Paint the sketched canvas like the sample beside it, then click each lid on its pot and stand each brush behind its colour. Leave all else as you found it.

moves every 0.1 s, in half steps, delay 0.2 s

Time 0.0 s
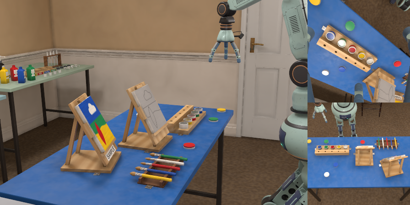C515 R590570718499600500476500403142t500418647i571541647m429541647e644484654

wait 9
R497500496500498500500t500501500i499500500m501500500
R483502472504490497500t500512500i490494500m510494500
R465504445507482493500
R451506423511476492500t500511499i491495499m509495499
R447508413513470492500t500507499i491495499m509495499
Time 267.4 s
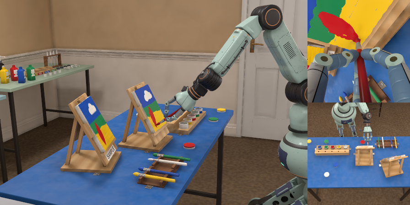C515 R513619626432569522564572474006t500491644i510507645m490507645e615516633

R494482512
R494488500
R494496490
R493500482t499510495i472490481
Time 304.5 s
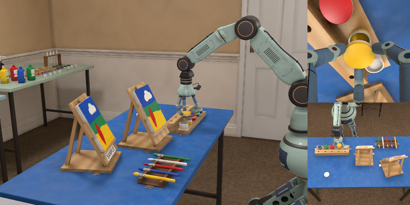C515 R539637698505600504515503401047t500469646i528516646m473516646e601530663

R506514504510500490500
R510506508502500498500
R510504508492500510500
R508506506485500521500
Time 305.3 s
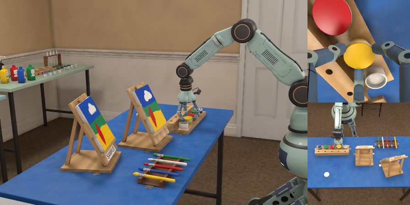C515 R541643699505600504515503401047t500469646i528516646m473516646e601531665

Rt500497500i503502500m497502500
R500500500t500495500i504502500m496502500
Rt500494500i505503500m495503500
Ri503501500m496502500
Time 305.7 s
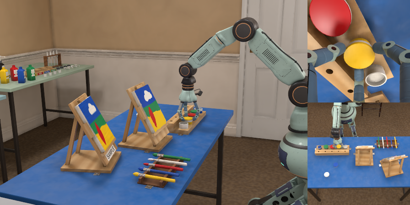C515 R541643700500600501514501401051t500467646i529517646m471517646e603530666

hold
R500498500m499500500
R500488500
R500478498
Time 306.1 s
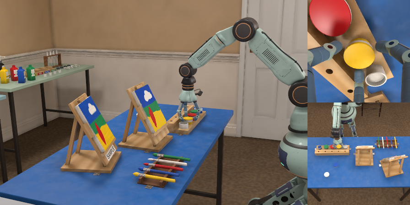C515 R541643700500600501514501401061t500461646i533519646m467520646e603530665

R500474498
R500476498
R500482500
R500490500
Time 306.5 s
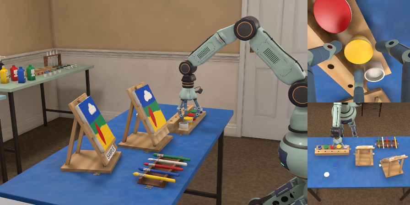C515 R541639699500600501515501401061t500461646i533519646m467519646e604528665

hold
hold
Rt500506500i495497500m505497500
Rt500512500i490494500m510494500
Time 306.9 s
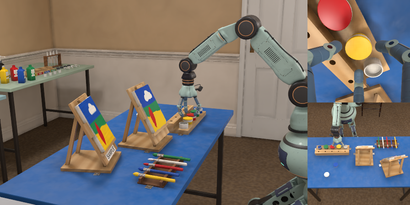C515 R541636699500600501515501401061t500461646i533519646m467519646e605527664

Rt500512500i490494500m510494500
Rt500512500i490494500m510494500
Rt500512500i490494500m510494500
Rt500512500i490494500m510494500
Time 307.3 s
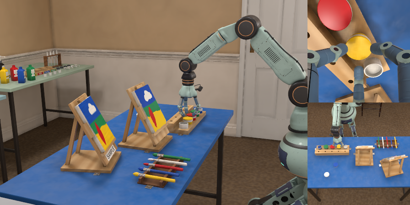C515 R541636699500600501515501401040t500473646i525514646m475514646e605527664

Rt500512500i489494500m510494500
Rt500502499i497499499m502499499
Rt500505498i493496497m507496497
Rt500501499i498499499m501499499
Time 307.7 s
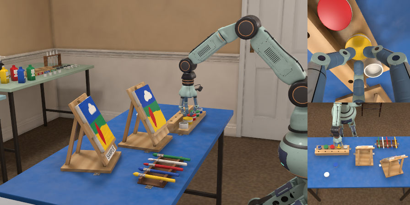C515 R541637699500600501515501401014t500487647i514508647m486508647e605527664

Rt500505499i495497498m505497498
Rt500506498i493496497m507496497
Rt500507497i491495495m509495495
Rt500498502i501501503m499500503
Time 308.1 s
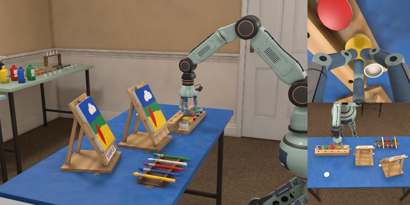C515 R541637699500600501515501401006t500490645i509505645m490506645e605527664

Rt500498502i502501502m497502502
Rt500499501i500500501m499501501
Ri499500500m501500500
Rt500499500i501501501m500500501
R500502500t500499501
hold
R500502500
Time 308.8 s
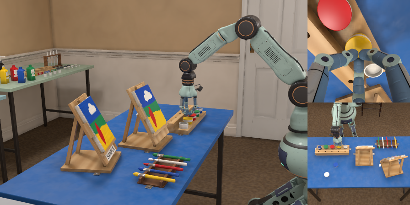C515 R541637699500600501515501401004t500490646i508505646m491505646e605527664

R500502500
R500502500
R500502500
R500502500
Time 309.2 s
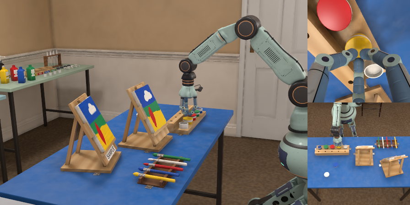C515 R541637699500600501515501401005t500489647i509505646m491505646e605527664

R500502500
R500502500
R500502500
hold
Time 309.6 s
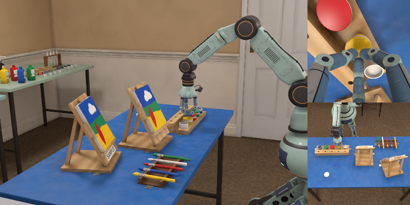C515 R541638699500600501515501401005t500489647i509505646m491505646e605527664

hold
R500510500
R500520500
R500522500
R500518500
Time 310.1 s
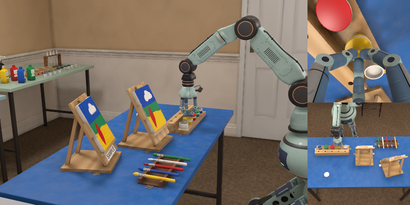C515 R541638699500600501514501401005t500489647i509505646m491505646e604528665

R500524500
R500528500
R500528500498500498500i501499501m500499501
Rt500499501
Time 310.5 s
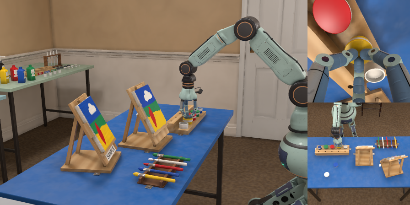C515 R541640699499600501514501401005t500490646i509506646m491506646e604529665

hold
Rt500498501
R500524500t500491501i507502501m493503501
R500498500t500477500i520509501m481510501
R498468498t500461499i534518500m466518500
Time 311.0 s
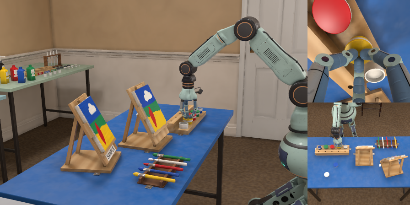C515 R541640699499600501514501401005t500490646i509506646m491506646e603529665

R490444492t500465498i530517499m470517499
R481440483t500486499i514509499m485509499
R471468473500502500500t500501501i502502500m498502500
R463494469t500506502i497499501
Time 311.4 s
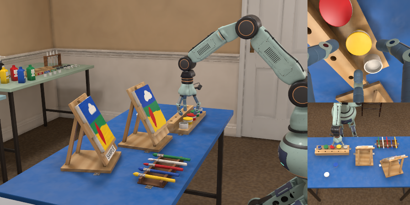C515 R539631697500600500515500401077t500452645i540522646m460522646e606526663

R473504477t500504501
Rm502499500
Ri499500500
hold
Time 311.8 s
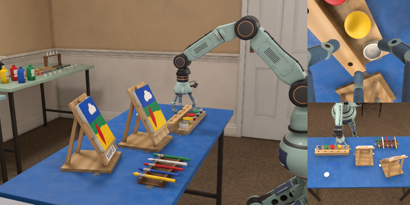C515 R534631693500600500514500401069t500458647i537521647m463521647e604528661

B501500500
B506496500
B516489500
B528481501
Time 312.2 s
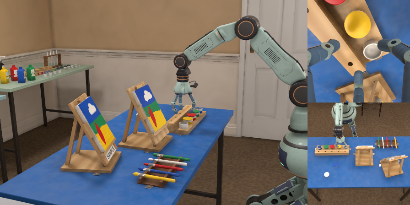C515 R534630693500600500514500401069t500458647i537521647m463521646e604527661

B538475501
B545471501
B549468500
B550467500
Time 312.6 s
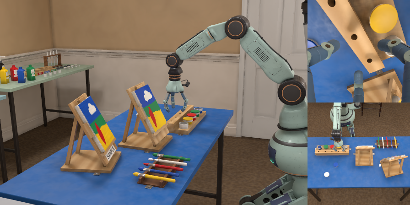C515 R519630705500600500514500401068t500458647i537521647m463521646e589527673

B547469501
B541473501
B533479501
B522486500
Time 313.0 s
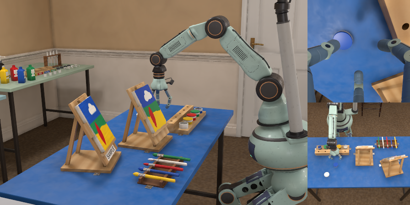C515 R502631719500600500514500401068t500458647i537521647m463521646e575527686

B511493500
hold
hold
hold
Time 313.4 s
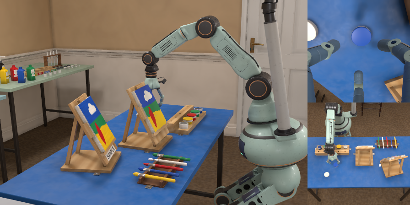C515 R494631725500600500514500401068t500458647i537521647m463521646e565527694

hold
hold
hold
R500516500
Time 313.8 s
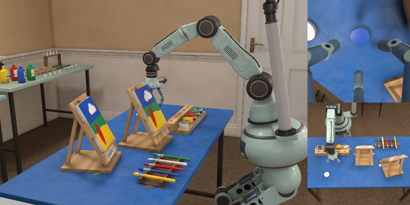C515 R495631725500600500514500401068t500458647i537521647m463521646e565527693

R500532498
R502536498
R502530498
R502518500
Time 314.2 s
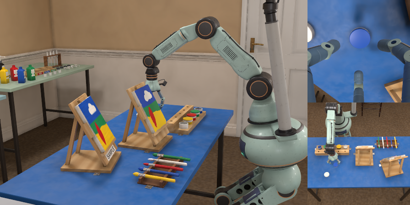C515 R495635724500600500514500401068t500458647i537521647m463521646e564529694

hold
hold
hold
R500524498
R500550496
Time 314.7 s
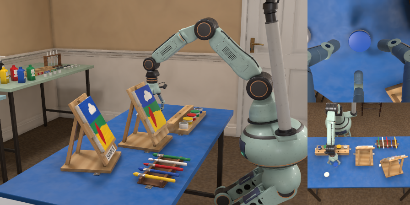C515 R495638725500600500514500401068t500458647i537521647m463521646e563530695

R500554498
R502544498
R502538498
R500532500
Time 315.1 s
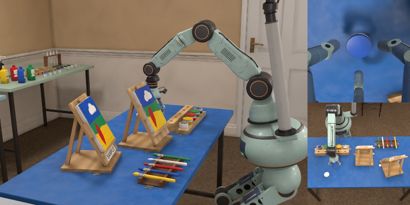C515 R495646724500600500514500401068t500458647i537521647m463521646e560533696

R500518500
hold
hold
Rt500506500i495497500m505497500
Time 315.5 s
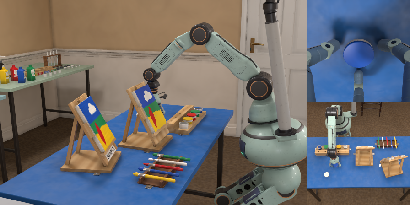C515 R495652724500600500514500401068t500458647i537521647m463521646e557536696

Rt500512500i489494500m510494500
Rt500512500i489494500m510494500
Rt500505500i496498500m504498500
Rt500504499i495497498m505497499
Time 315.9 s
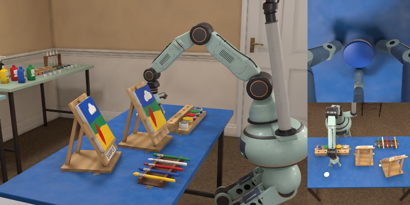C515 R495652724500600500514500401059t500463647i533519647m467519647e557536696

Rt500507498i491494497m509495497
Rt500509497i488493496m512494496
Rm511494496
hold
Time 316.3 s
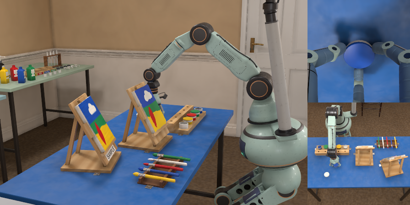C515 R495652724500600500514500401048t500469647i528516647m472516646e557536696

hold
R500480500
R500458500
R500452500
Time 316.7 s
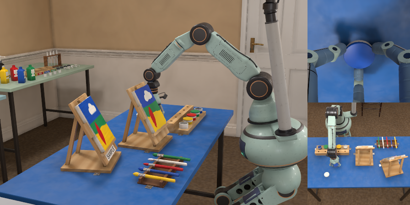C515 R495652724500600500514500401047t500469646i528516646m473516646e558535696

R504456502
R524460509
R549458519
R569456528500498502500
